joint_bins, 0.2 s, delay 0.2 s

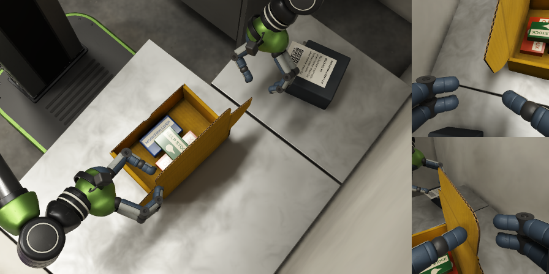R joints 13 13 73 68 -107 -6, 592 -113 1048, 55 78 -31, 83 -53 15, 28, tips 0 -23 129, 12 22 130, -12 24 131. L joints 11 20 66 31 -108 -15, 604 184 959, 41 -54 -73, -91 -21 -36, 45, tips 0 32 129, 12 -31 131, -12 -31 131. Torso joints 808. Base. Camera 764 -189 2030, -16 19 -97, 76 65 1

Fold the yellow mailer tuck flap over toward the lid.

127 128 128 128 129 128 44 128 128 128 128 127 128 128 126 128 128 128 128 128 128 128 93 128 128 128 128 128 128 128 128 128 128 128 128 128
